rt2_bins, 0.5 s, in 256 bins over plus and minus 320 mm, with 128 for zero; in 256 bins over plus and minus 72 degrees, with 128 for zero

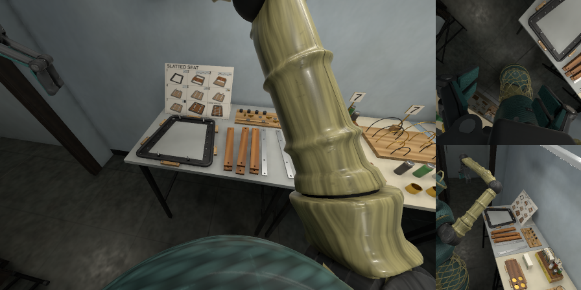R 512 247 448, 0 0 -100, 0 -100 0, 112. Base. Head -18 45. Camera 127 -24 593, 67 -22 -71, -31 -95 0

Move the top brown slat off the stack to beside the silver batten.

0 135 91 109 128 128 119 36 128 128 128 128 128
